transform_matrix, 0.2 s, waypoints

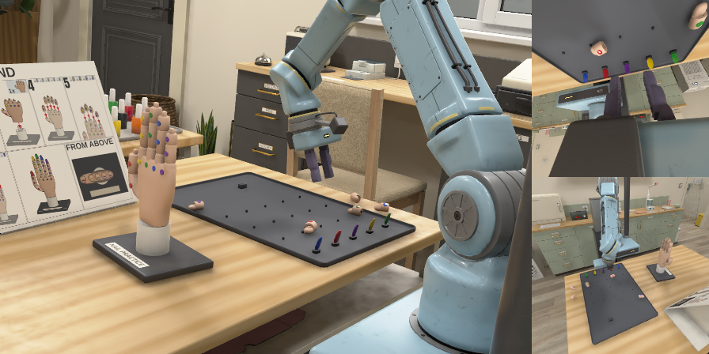R 483 -204 108, -37 -4 -93, -1 -100 5, 29. Base. Camera -269 901 466, 60 -75 -27, -76 -64 10
matrix: 0.928 -0.008 -0.372 0.483 -0.026 -0.999 -0.042 -0.204 -0.371 0.049 -0.927 0.108; gripper: 0.029
base: 0.000 0.000 0.000

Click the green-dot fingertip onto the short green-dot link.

matrix: 0.901 0.077 -0.427 0.477 0.062 -0.997 -0.050 -0.260 -0.430 0.018 -0.903 0.079
